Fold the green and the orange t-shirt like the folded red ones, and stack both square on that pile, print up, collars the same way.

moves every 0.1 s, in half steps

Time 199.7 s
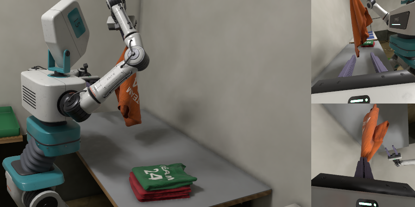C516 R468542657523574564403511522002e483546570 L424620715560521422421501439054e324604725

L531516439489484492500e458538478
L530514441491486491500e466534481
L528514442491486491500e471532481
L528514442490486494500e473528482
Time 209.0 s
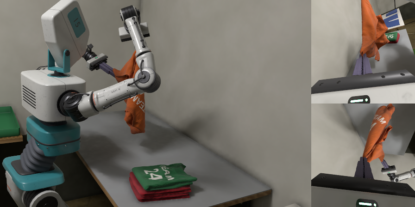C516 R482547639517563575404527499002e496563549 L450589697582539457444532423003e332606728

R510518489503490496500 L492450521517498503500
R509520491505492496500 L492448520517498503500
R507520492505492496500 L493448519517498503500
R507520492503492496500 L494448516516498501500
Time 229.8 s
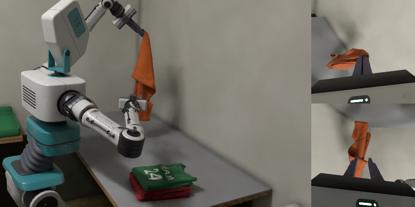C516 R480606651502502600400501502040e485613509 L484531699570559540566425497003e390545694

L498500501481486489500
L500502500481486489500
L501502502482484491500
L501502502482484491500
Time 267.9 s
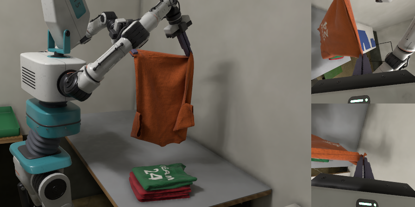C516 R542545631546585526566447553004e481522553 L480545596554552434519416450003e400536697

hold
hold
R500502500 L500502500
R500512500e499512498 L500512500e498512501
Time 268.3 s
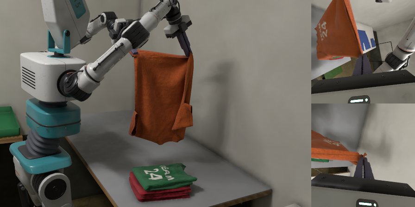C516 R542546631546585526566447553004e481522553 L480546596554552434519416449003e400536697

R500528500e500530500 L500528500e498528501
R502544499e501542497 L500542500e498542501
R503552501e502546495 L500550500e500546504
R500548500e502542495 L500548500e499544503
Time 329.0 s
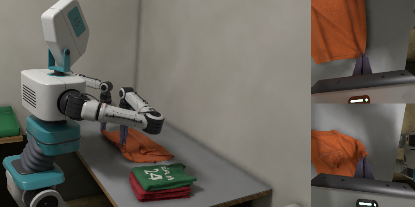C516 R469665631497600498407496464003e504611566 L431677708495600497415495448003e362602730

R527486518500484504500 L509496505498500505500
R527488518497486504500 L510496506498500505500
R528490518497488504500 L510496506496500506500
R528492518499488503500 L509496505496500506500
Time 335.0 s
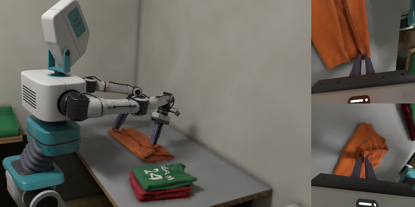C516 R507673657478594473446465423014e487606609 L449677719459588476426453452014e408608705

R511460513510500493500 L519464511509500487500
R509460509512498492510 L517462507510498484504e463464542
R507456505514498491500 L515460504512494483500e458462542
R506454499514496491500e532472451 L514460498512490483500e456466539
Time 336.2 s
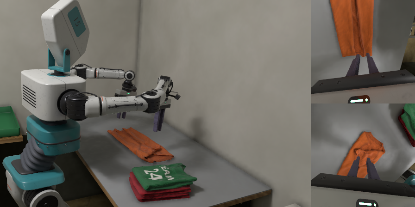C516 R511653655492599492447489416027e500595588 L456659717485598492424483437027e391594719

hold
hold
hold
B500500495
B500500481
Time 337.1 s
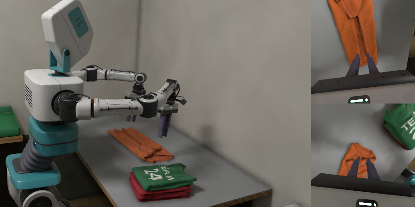C516 R519653633491599493434489426027e497595571 L474659703483598494415483450027e409594716

L500500500 B500500463
B500500482
R497500504 L499500503
R498500505 L497500504
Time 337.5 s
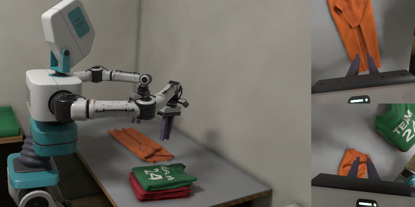C516 R520653626491599494431489429027e495595563 L479659698483598495413483454027e417594714

hold
hold
hold
hold
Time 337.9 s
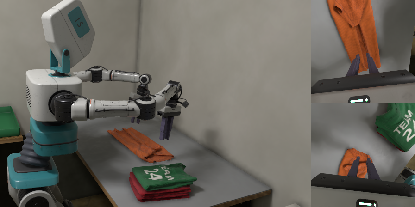C516 R520653627491599493431489429027e495595564 L479659698483598495413483454027e416594714

R502504504500492500500 L503502483502490499500
R505508506502484499500 L508506465501480497500
R506512508502480499500 L512508456501474497500
R506512508502478499500 L512508455503472496503
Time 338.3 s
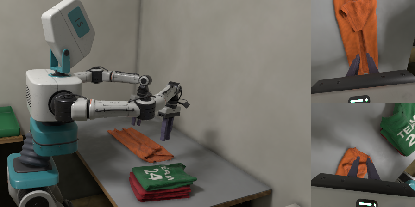C516 R521654628492599493438490422027e495596565 L481660692485599494419484444027e417595713

R504512509502478499500 L512508452503472496500
R506512508502476499503 L513508449503470496500
R507514510504474498500 L514510447503468496500
R507514510504474498504 L514510445502468495503e512498488
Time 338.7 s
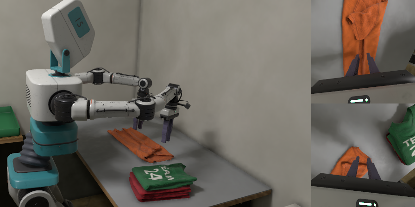C516 R523658630494600494455492411031e494597567 L484662680490599494436489424031e420596711

R507514510502474499500 L514510445502468495500
R507514510502474499500 L514508445503466496500
R508516512504474498500 L514510442503466496500
R508516512504472498500 L516510441502464495503
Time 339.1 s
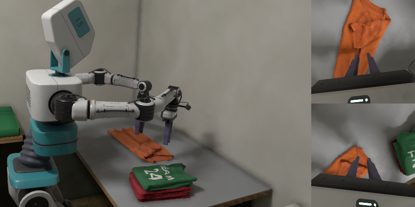C516 R524661632496600495474494404031e494599569 L487664667495600494457493410034e424596707

R507514510502472499500 L516510441502464495500
R508514512502472499504 L514510442503464496500
R508516512504472498500 L514510442503464496500e519498471
R507516510504472498505 L515510444502466495500e522492467
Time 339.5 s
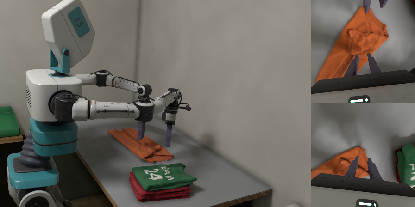C516 R526664635497600496496496400036e493600571 L490667655499600496483496402034e428596700

R507514510504474498500e499500507 L515508444502466495500e519496466
R508512512502474499500 L514510445503466496503
R508512512502474499500 L514510445503466496500
R505516511504474498500 L514510445502466495504
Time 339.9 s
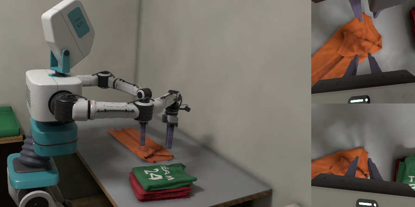C516 R527667637499600497516497401036e493601573 L494669642503600498508498400038e433596692

R507514510504474498503 L515508448502468495500
R507512510502476499500 L512508450503470496500
R507512510502478499500 L512508455503472496500
R506512508502478499500 L511508457503472496500
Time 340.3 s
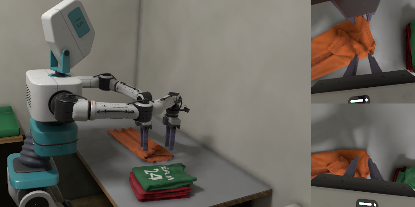C516 R529670639500600499533499406039e492602575 L496670632506600502531500405038e437597683

R505510506502480499500 L511506457503474496503
R503510507503482501500 L509506463503478496500
R503506505502490499500 L506504480501486497500
hold
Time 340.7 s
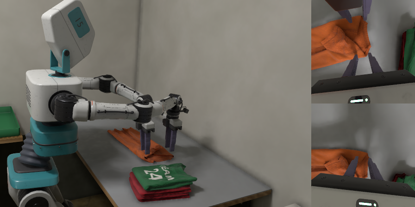C516 R530672641500600500543500410039e491604576 L498672626508600504544500410041e439598675

R500498500500500500500 L500500500
hold
R500500500
L500502500
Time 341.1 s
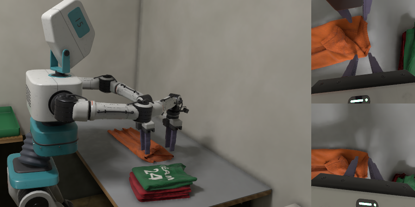C516 R530672641500600500543500410039e491603576 L498672625508600504543500410041e439598675

R501510502502500499500 L500508500
R500518500503500501500 L500518500501500502500
R500524500504500503500 L500524500504500503500e504504485
R500526500 L500526500504500503500
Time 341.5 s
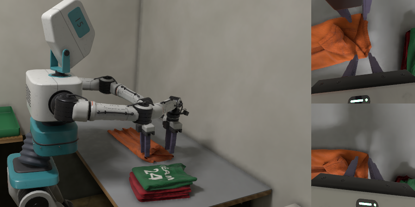C516 R530676641499600502543502410039e492605575 L498676626506600505543502410041e439599674

R498528501503500501500 L500526500
R498526501504500500500 L500526500503500501500
R501524502505500502500 L500524500504500503500
R500520500 L500520500
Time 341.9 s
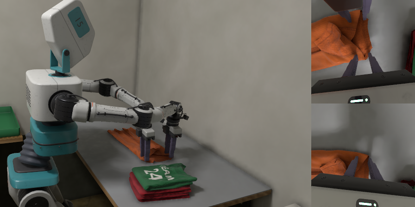C516 R530681641498600505543505410039e492609574 L498681625504600507543505410041e440602671

R500512500 L501512502501500502497
L500504500500500500509
R500500500
hold
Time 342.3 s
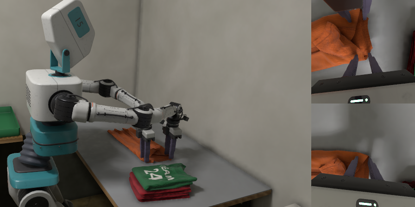C516 R529682641498600505543505410039e491609574 L498682625504600507543505410040e440603670

hold
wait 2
R500502500
R500504500 L501504502
R500508500 L501508502
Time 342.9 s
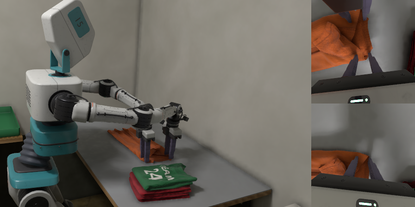C516 R529683641498600505543505410039e491610574 L498683626504600507543505410040e440603670

R500508500 L498508501
L500506500
R500506500 L500508500
L500506500
R500508500
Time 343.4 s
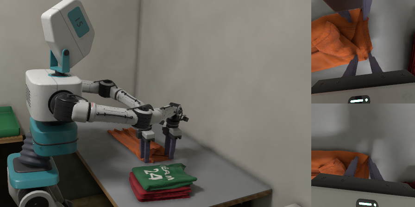C516 R529683641498600505543505410039e491610574 L498683626504600508543505410040e440604670

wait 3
L500506500
hold
hold
R499508503500500500495 L500506500500500500494
L499506503
R497508504501500502490 L498506505498502501490
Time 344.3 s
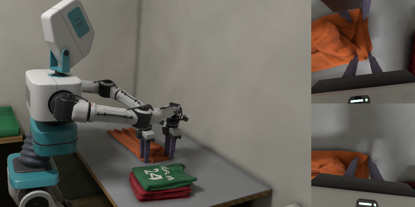C516 R529683641498600504543505410038e491610575 L498683626505600508543505410040e440603670

R498508505 L498506505
R498508505500500500493 L497506504500500500492
R497508504 L498506505
R497506504500500500494 L498508505498500501494
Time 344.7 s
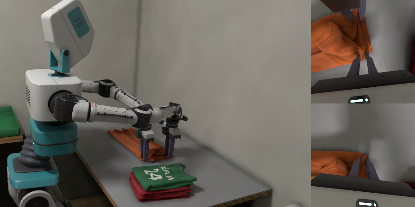C516 R529683642498600505543505410023e491610575 L497683627505600508543505410023e440603671

R497508504 L498508505
R499508503500500500494 L498508505500500500494
R497506504 L496508506
R497506504498500501497 L496508506501500502496
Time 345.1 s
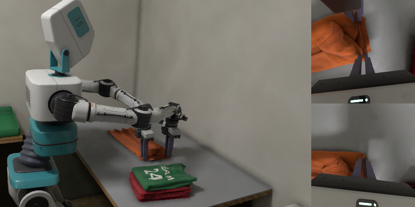C516 R528683643498600505543505410011e491610576 L497683628505600508543505410012e439603673

R498506505 L496508506
R498506505 L496508506
L496508506
R499508503500500500495
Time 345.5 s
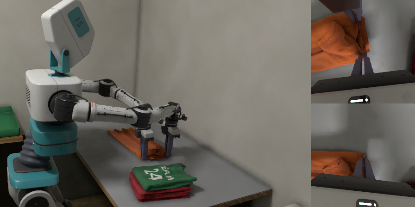C516 R528683644498600504543505410008e490610577 L497683628505600508543505410008e439603673

R499508503
R498506501
hold
hold
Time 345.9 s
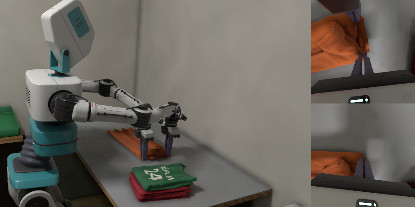C516 R528683644498600505543505410004e490610577 L497683629505600508543505410008e439603674

hold
R500500500501500502500 L498500505498498501500
R498492501 L496492506
R499484503 L498484505
R501478502 L497478504501498502495
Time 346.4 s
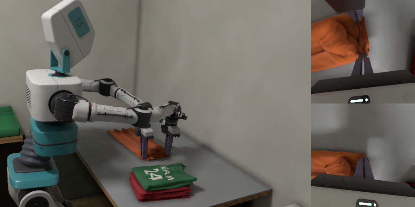C516 R528681645498600505543506410004e491609577 L496681630504600507544505410007e439602675

R501476502 L497476504
R498476501 L499476503499500498500
R498474501498500501500 L497474504
R499474503 L497474504
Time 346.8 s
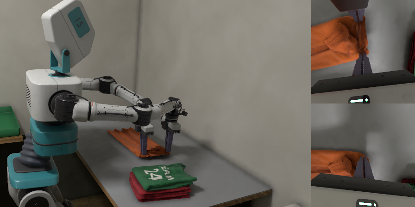C516 R528676645497600505543505410004e491607577 L496676630505600507544504410004e439599677

R499476503 L497474504500502500500
R498476501499502498500 L497474504501502497500
R498474501 L497474504501502497500
R498474501 L497476504
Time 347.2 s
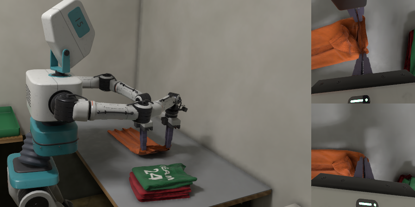C516 R527670645498600504543505410004e491604577 L495670631506600507543504410004e438596679

R499476503498502501500 L497478504500502500500
R497478504 L496478502
R497480504 L496480502499502498500
R498482501 L497482504e497486508
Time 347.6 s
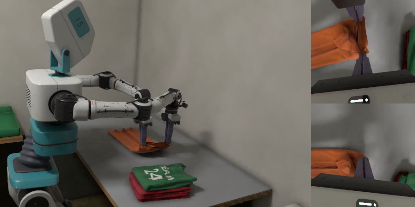C516 R527665646498600503542504409004e491602578 L494665632507599507542503409004e437594681

R498490501 L499490503e497484504
Le498492501
R500500500
hold
hold
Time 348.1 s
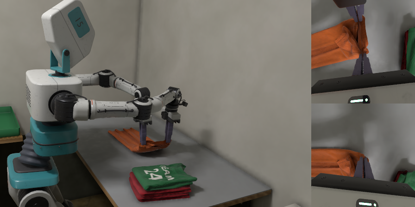C516 R526664646498600503542504409004e491601579 L494664632507599507542503409004e437592681

hold
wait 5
R498486501499502498500 L497486504502502499500
R497472504501504497500 L494472505502504499500
R495464504502506499500 L492464506502506499500
